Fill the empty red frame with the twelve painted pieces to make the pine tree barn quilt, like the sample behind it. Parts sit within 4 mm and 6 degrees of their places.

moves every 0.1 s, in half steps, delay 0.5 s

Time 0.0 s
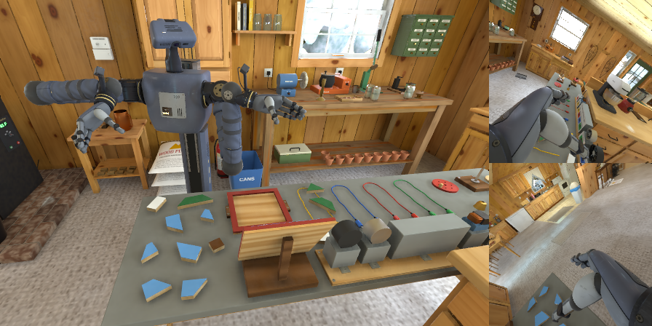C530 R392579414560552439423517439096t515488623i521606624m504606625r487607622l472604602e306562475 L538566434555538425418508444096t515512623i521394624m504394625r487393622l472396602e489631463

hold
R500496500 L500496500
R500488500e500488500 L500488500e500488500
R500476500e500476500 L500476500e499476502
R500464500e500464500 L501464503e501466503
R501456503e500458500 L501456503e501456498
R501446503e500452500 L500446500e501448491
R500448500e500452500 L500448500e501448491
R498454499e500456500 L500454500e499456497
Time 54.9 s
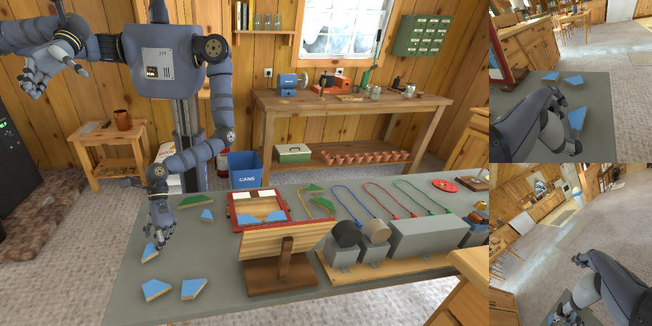C530 R389533395560552439423517439096t515488623i521606624m504606625r487607622l472604602e304516457 L429652375469591471432500574030t516484607i516422607m506457574r490460566l478460559e480601468

hold
hold
L500508500t499502502i499499502
L498516499
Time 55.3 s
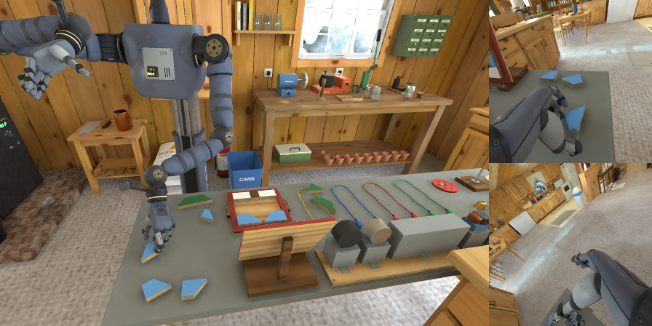C530 R390533396560552439423517438096t515488623i521606624m504606625r487607622l472604602e304516457 L429653374469591471432500574030t516484607i516422607m506457574r490460566l478460559e479601468

L498520499i500499502
L498516499
L500510500
hold
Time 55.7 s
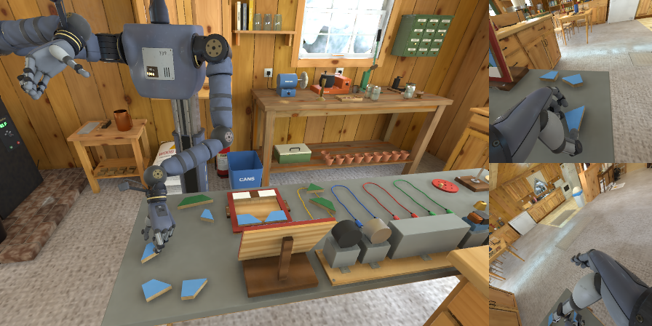C530 R390533396560552439423517438096t515488623i521606624m504606625r487607622l472604602e304516457 L429653374469591471432500573030t516484607i516422607m506457574r490460566l478460559e479601468

hold
hold
Lt501495498i500505498
hold
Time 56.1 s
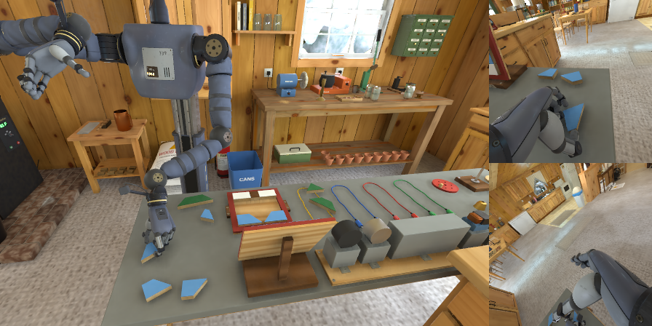C530 R390533396560552439423517439096t515488623i521606624m504606625r487607622l472604602e304516457 L429657374469591471432500573033t515486609i515420610m506457574r490460566l478460559e478601468

Li501504498
Lt501497499i501504499
Lt500498499i500502499
Lt500493498i501508498m500500498r500499498l500500499
Lt500493498m500500497r500500497l500500498
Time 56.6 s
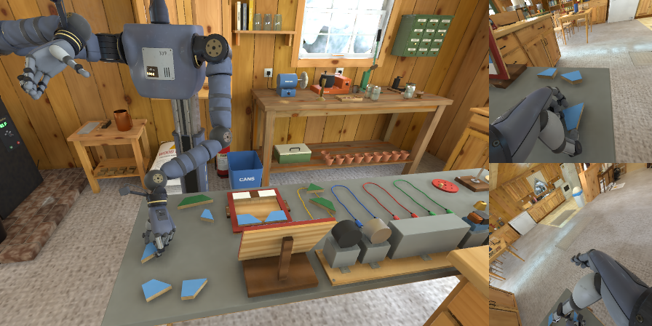C530 R390533396560552439423517439096t515488623i521606624m504606625r487607622l472604602e304516457 L428657374469591471432500573029t516484608i516423609m506457574r490460566l478460559e478601468

Lt501492498m500500497r500500497l501500497
L500494500t501491498i501509497m500500497r500500497
L500486500t501490498m500500497r500500497l501500498
L503472502i502510496m500500497r500500497l500500498
L508454505t500493498i501507498m500500497r500500497l500500498
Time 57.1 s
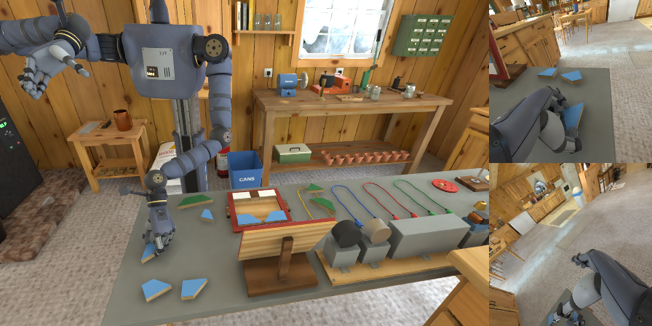C530 R390533396560552439423517439096t515488623i521606624m504606625r487607622l472604602e304516457 L428657374469591471432500573024t516481607i516427607m506457573r490460565l478460559e478601468

L531450518498504499500m500500497l500499498
L563462535500510500500m500500497r500499497l500499498e585500532
L595480553500516500500l500499498e617494548
L610492562499518502500t500492497i501509497m500499498l500499498e630484561
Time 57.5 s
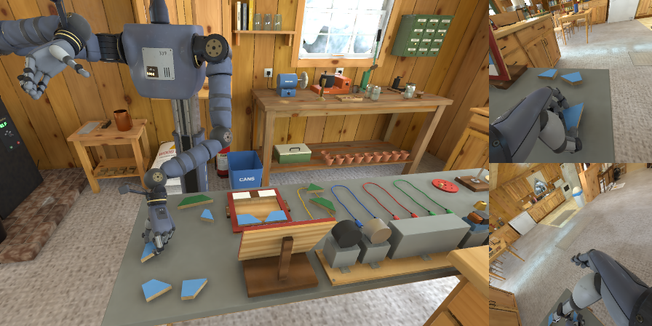C530 R390533396560552439423517439096t515488623i521606624m504606625r487607622l472604602e304516457 L428655374469591471432500573024t517481607i516427608m506457569r490460561l479460556e478601468

L616498567499518502500t500490497i502510496r499499499e633468568
L618500568500520500500t500489497i502511496e631450567
L616500567500520500500t500490497i502510496m500499499r500499499e627434565
L616500567502518501500t500494498i501506498r500499499e622420559
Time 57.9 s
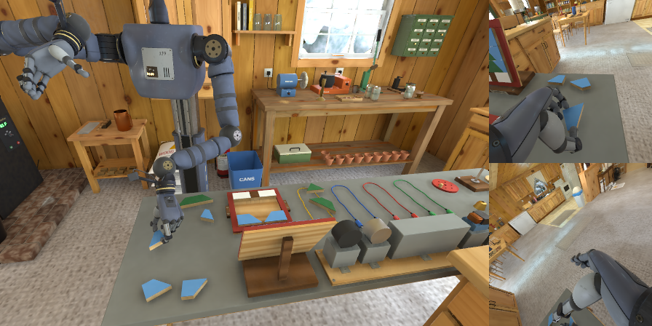C530 R389533396560552439423517438096t515488623i521606624m504606625r487607622l472604602e304516457 L438647379468591472435500576024t517481607i516427608m506457565r490459558l479459553e488601472

L617500565502518501500e612404552
L619500566500520500500r500499499e601392547
L619500566500520500500e587386543
L616500567500518500500e570386536
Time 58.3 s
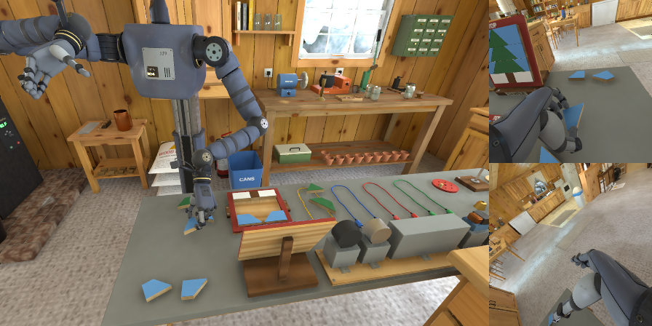C530 R390533396560552439423517438096t515488623i521606624m504606625r487607622l472604602e304516457 L462646394464590477446501584025t516481607i517426608m506455563r490458557l478458551e515595486

L616500567500518500500
L616500567500520500500t500493498i501507497
L615502569501520498500t500492498i501509497
L615504569503518499500t500490497i501510496
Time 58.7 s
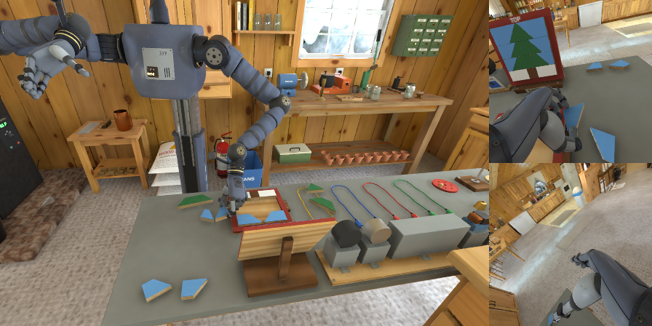C530 R390533396560552439423517438096t515488623i521606624m504606625r487607622l472604602e304516457 L487646408461590482459500591025t516481607i517426608m506455563r490457556l478458551e539575497

L604508561502516501500t500489497i501511496
L581516548500514500500t501487496i502513495
L551520531500508500500t501486496i502514495
L525516514500504500500
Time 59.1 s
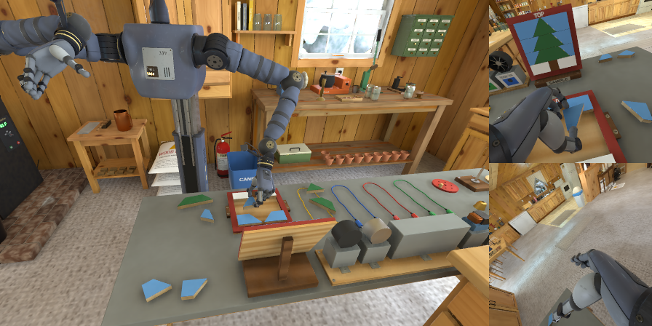C530 R390533396560552439423517438096t515488623i521606624m504606625r487607622l472604602e304516457 L512646422459590487472501596025t516481607i517426608m506455563r490457556l478458551e551553505

L505510503t501488497i502512496
Lt500493498i501507498l500499499
Lt500495498i501505498
L500500500
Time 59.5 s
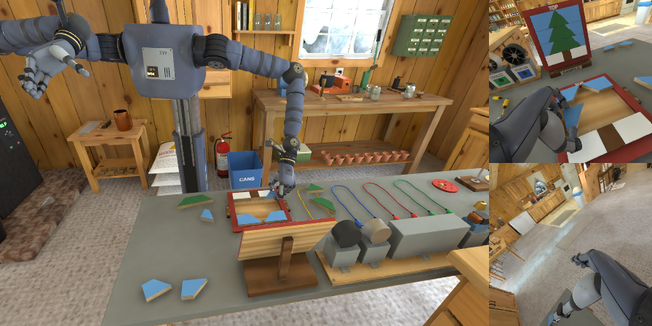C530 R390533396560552439423517438096t515488623i521606624m504606625r487607622l472604602e304516457 L532648434458591493483500598025t516481607i517427608m506455563r490457556l478458551e553546513

Lt500496499l500501500
Lr500500501
Lt500494498i501506498
hold
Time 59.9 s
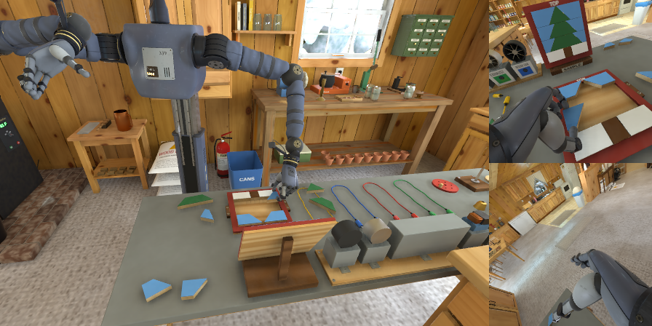C530 R390533396560552439423517439096t515488623i521606624m504606625r487607622l472604602e304516457 L534650435458590493484500599025t517481607i517427608m506455563r490457556l478458551e552547514

Li501507498
L500500500499500502500r499500499
L500502500501498506500
L499508502500498507500
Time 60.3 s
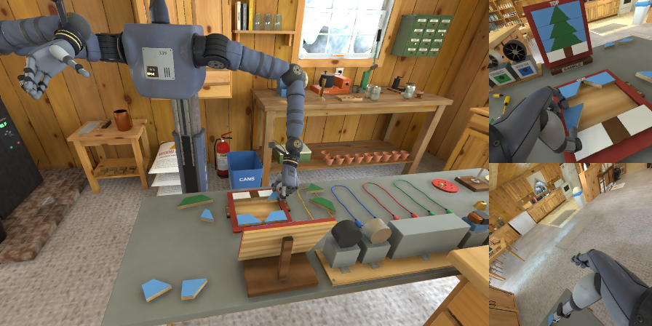C530 R390533396560552439423517439096t515488623i521606624m504606625r487607622l472604602e304516457 L534650435458590493484500599025t517481607i517427607m506455563r490457556l478458551e552547514

L500512500
L500514500
L500512500
L499510502
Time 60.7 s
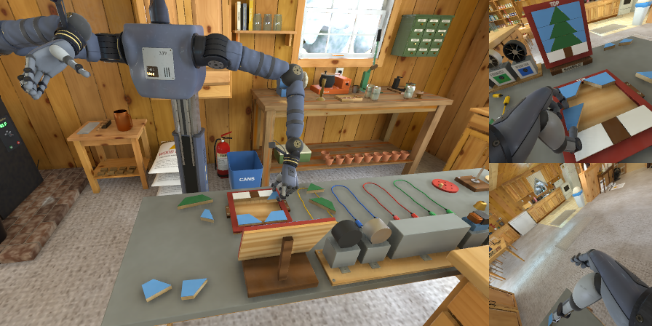C530 R390533396560552439423517438096t515488623i521606624m504606625r487607622l472604602e304516457 L534650435457590493483500599025t517481607i517427607m506455563r490457556l478459551e552548514

L501508503
L502506504
hold
hold
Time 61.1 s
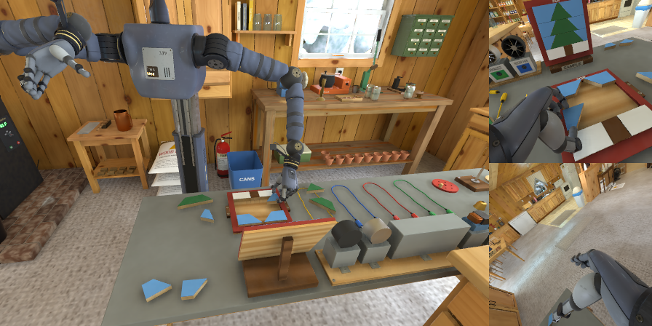C530 R390533396560552439423517438096t515488623i521606624m504606625r487607622l472604602e304516457 L534653435455589492483500598025t517481607i517427607m506455563r489457556l478459550e551550514

hold
Lt500497499i500503499
L499502502t499500500i500501500
L499500502t498502500i500498500
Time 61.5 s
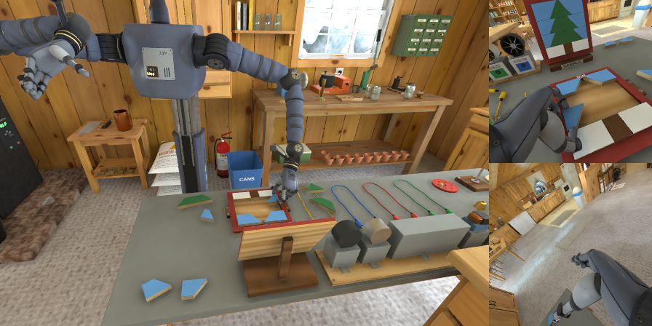C530 R390533396560552439423517439096t515488623i521606624m504606625r487607622l472604602e304516457 L534654436455589492483500599025t517481607i517427607m506455563r489457556l478459550e551552514

L500496500t498503501i500497500
L502488501t500503501i499495500m500500501r500500501l500500501
L502480501500504500500t501502500m500501505r500501504l501501503
L509468504500518500500m500502507r501503505l501503504
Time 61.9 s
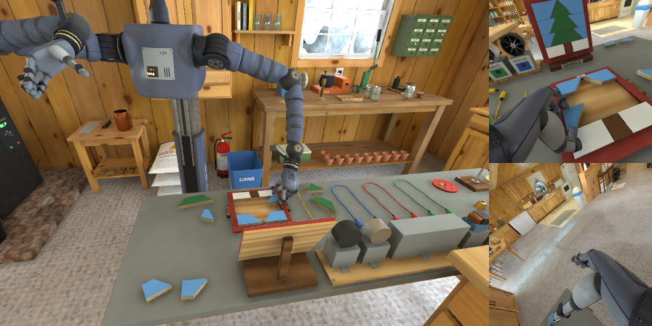C530 R390533396560552439423517439096t515488623i521606624m504606625r487607622l472604602e304516457 L534654436455589492483500599025t517481607i517426607m506455563r489457556l478459550e551552514

L518460505500536500500m500502508r500502506l501501504
L529470510501556498500m500500506r500500504
L537486512499572497500m500500504r500500504l501500502e506498444
L542494516500578500500r500500502l500500502e495528449
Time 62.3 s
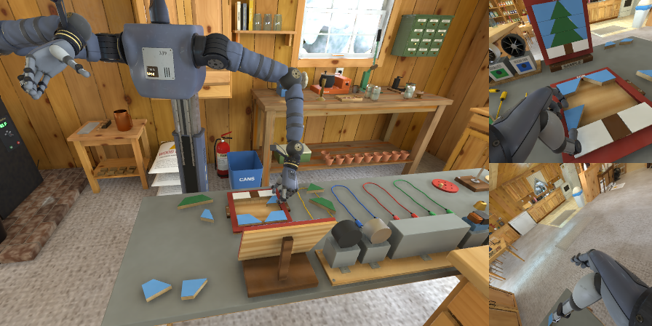C530 R390533396560552439423517439096t515488623i521606624m504606625r487607622l472604602e304516457 L534653436455589493483500599030t515484608i516423608m506455563r489457556l477459551e551551514

L540498519500576500500m500500501r500500502e489546452
L536498519501574498500r500500502l500500502e484552449
L534500518501574498500
L536498519500578500500l501500502
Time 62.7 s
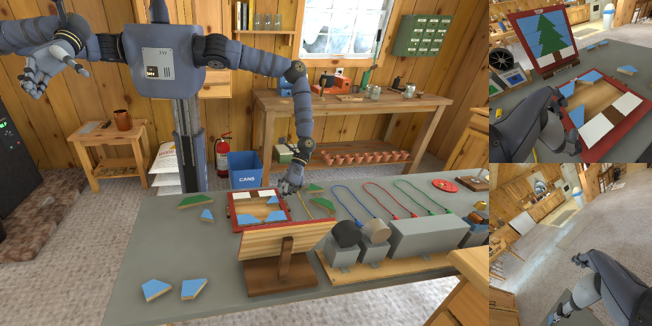C530 R390533396560552439423517438096t515488623i521606624m504606625r487607622l472604602e304516457 L538647438456589507514500599030t516484607i516421608m506457572r490459563l478460556e554544508

L536500519500582500500
L536500519500584500500
L535500520500584500500
L535498523498584499500
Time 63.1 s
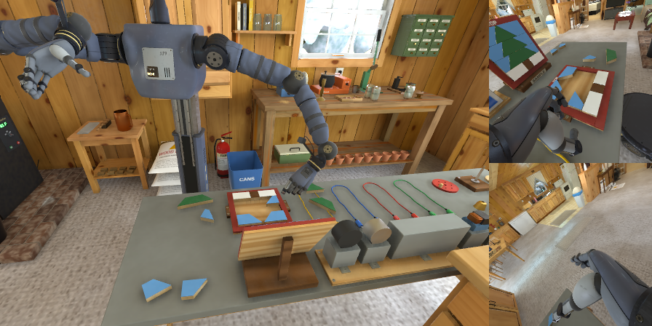C530 R390533396560552439423517439096t515488623i521606624m504606625r487607622l472604602e304516457 L547646443467590529564500577030t516484607i516421608m506457574r490460566l478461558e552552497

L537500524498584499500
L537500524500584500500
L537502524499584502500
L538500525499586502500
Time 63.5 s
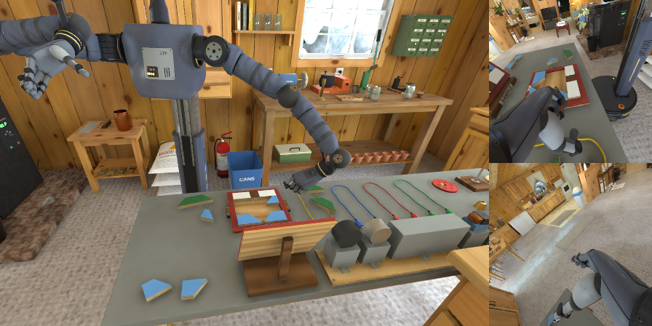C530 R390533396560552439423517439096t515488623i521606624m504606625r487607622l472604602e304516457 L556646447488590542596500527030t516484607i516421608m506457574r490460566l479461559e545562482

L539500528499584502500
L539502528500584500500
L539504528500582500500
L536512526499576502500
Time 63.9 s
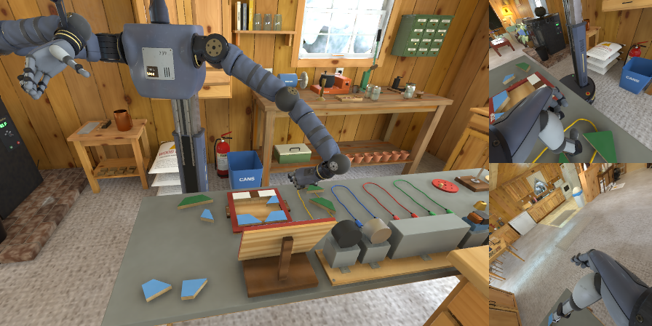C530 R390533396560552439423517439096t515488623i521606624m504606625r487607622l472604602e304516457 L565646452514590540594500467030t516484607i516421608m506457574r490460566l479461559e542562474

L532526524499566502500
L523530515499546502500
L512524508500524500500
L503512502
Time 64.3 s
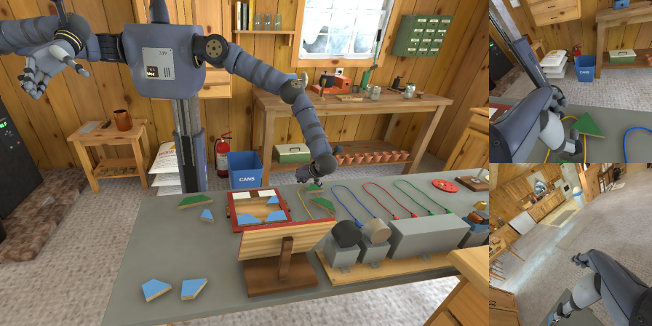C530 R390533396560552439423517438096t515488623i521606624m504606625r487607622l472604602e304516457 L575646457534591524557500418030t516484607i516421608m506457574r490460566l479461559e547556478

L500506500
L500500500500500500500
hold
hold
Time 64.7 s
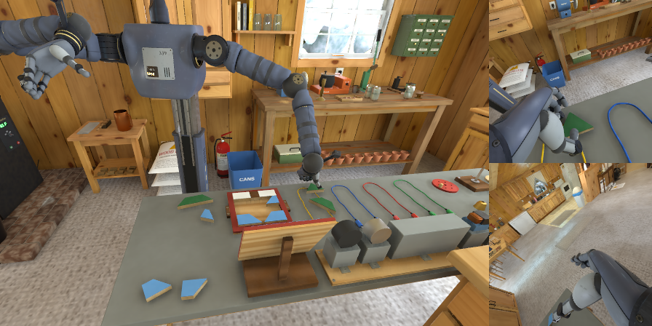C530 R390533396560552439423517438096t515488623i521606624m504606625r487607622l472604602e304516457 L581651461540591508521500402030t516484607i516421608m506457574r490460566l479461559e550552483

hold
L498510499t499504505i499496506
L497520501500502500500
L497526501
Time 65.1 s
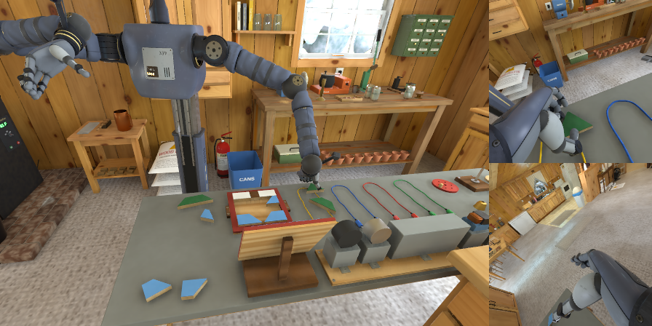C530 R390533396560552439423517439096t515488623i521606624m504606625r487607622l472604602e304516457 L581653461540591507517500401030t516484607i516421608m506457574r490460566l479461559e549553483

L500520500
L498512499
hold
L500500500
hold
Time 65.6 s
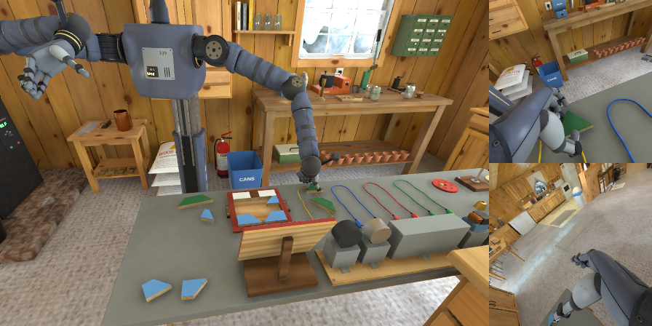C530 R390533396560552439423517439096t515488623i521606624m504606625r487607622l472604602e304516457 L581654461540591507517500401034t515486610i515419611m506457574r490460566l479461559e549555482

Lt501496495i501504494
Lt501495494i501505494
Li501505495
Lt501496498i501504499
Lt500497500
Lt500496499i501504499m500500498r500500498l500500499
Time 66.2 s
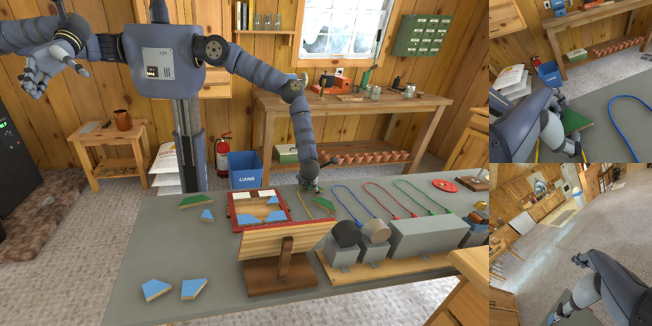C530 R390533396560552439423517439096t515488623i521606624m504606625r487607622l472604602e304516457 L581658461540591506516500401036t515488612i515417613m506457574r490460566l479461559e547557482

Lt500495499i500504499r500500497l500500498
L500492500i500505499m500500497
L500480500t500495499i500506499m500500497r500500497l500500498
L498462499500496500500t500494499i501507498m500500497l500499498
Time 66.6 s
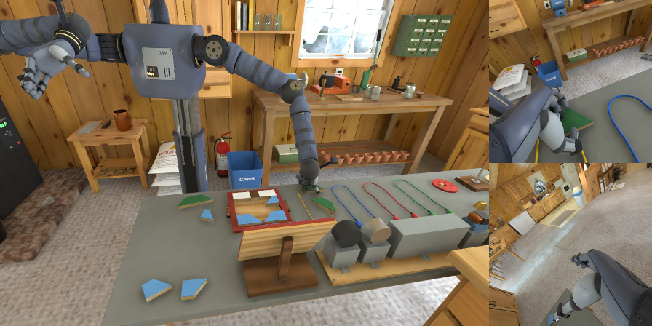C530 R390533396560552439423517439096t515488623i521606624m504606625r487607622l472604602e304516457 L581657461540591506516500401028t516483606i516424607m506457574r490460566l479461559e547557482

L492450495500488500500i501508498m500500497r500499498l500499498
L479454481500468500500t500493498r500499498l501499498
L464468464500446500500t500492498i501509497m500499498r500499498l501500498
L451486454500430500500t500491498m500499498r500499498l500500498
L449496450500422500500t500490498i501510497m500499498r500499498l500500498
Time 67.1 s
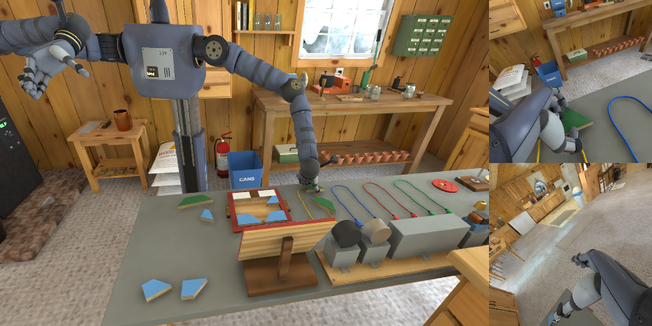C530 R390533396560552439423517439096t515488623i521606624m504606625r487607622l472604602e304516457 L581656461540591506516500401027t516482607i516423608m506456571r490460563l479461558e548555482

L446500450500418500500i502511496m500500498r500499498l500499498
L446500450500418500500t501489497m500500498r500499498
L445500452500420500500m500500498r500499498l500499499
L447500453500420500500l500500499
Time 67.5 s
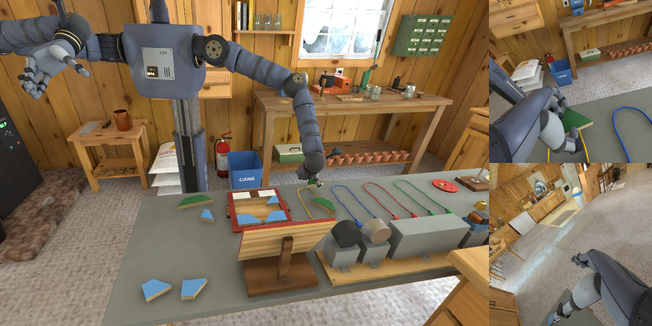C530 R390533396560552439423517439096t515488623i521606624m504606625r487607622l472604602e304516457 L576647457538591515537500407027t516482607i516424608m506456568r490459560l479459555e549553481

L449500454500418500500
L449500454500418500500
L450502455498418499500
L452500457498418499500e526502562
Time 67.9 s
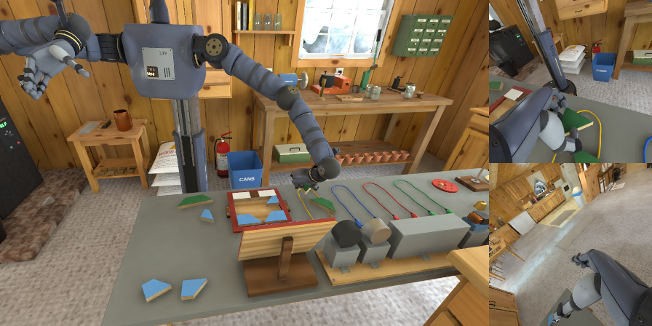C530 R390533395560552439423517439096t515488623i521606624m504606625r487607622l472604602e304516457 L566646448525591532578500438028t516482607i516424608m506455565r490458558l478459552e542562471

L451498458500418500500
L446498458498418499500
L446500458498418499500
L444500458497418501500
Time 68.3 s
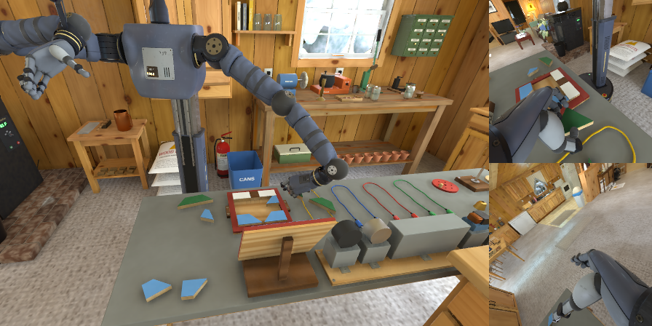C530 R390533395560552439423517439096t515488623i521606624m504606625r487607622l472604602e304516457 L552646437499591541600500501028t517482607i516424608m506455564r490457557l478459551e538565469

L444500458498418499500
L443498460498418499500
L443500460498418499500
L443502463498422499500
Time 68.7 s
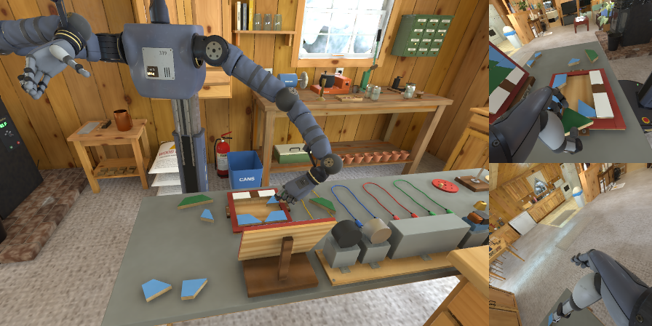C530 R390533396560552439423517438096t515488623i521606624m504606625r487607622l472604602e304516457 L541646428477591534582499557028t517482607i516424608m506455564r490457557l478459551e544564483

L457506474498444499500
L472508484498466499500
L481512490499478502500
L486510493499482502500
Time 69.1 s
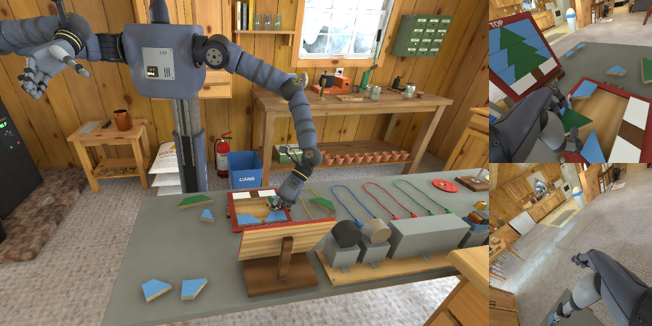C530 R390533396560552439423517438096t515488623i521606624m504606625r487607622l472604602e304516457 L529646418462591515535499594028t517482607i516424608m506455564r490457557l478459551e550557495

L492512497500488500500
L497508498499494497500
L497508501
L500502500
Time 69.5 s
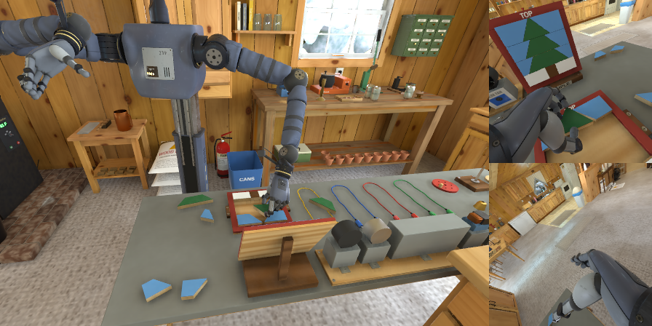C530 R389533396560552439423517439096t515488623i521606624m504606625r487607622l472604602e304516457 L520647411460591497493500600028t517482607i516424608m506455564r490457557l478459551e552549492

hold
hold
hold
L499502502499502502500
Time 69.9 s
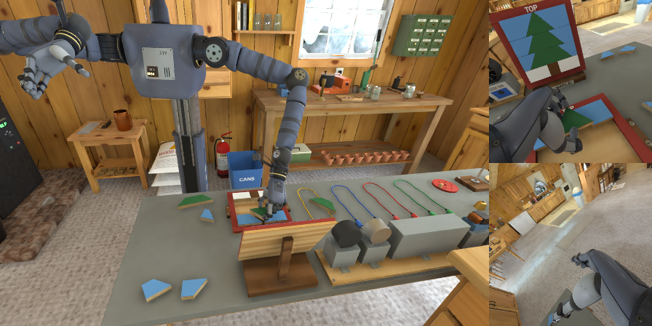C530 R390533396560552439423517439096t515488623i521606624m504606625r487607622l472604602e304516457 L518650410460591493483500599028t517482607i516424608m506455564r490457557l478459551e552548487

L502504501499504502500
L503512502
L502514501t499489497i501511497m500500499r499500499
L499518502
